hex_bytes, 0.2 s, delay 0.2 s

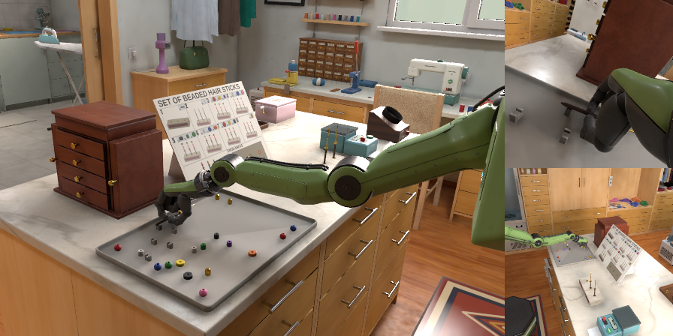R -191 542 1004, -31 95 -8, -80 -21 56, 0, tips 18 37 106, 19 53 108, 6 43 67, -10 40 59. Base. Camera 551, 1 36 93, 100 -4 0

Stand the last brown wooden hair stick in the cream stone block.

7C783E71D7417E37BCFE8800800800800800800800800800800800800800800800
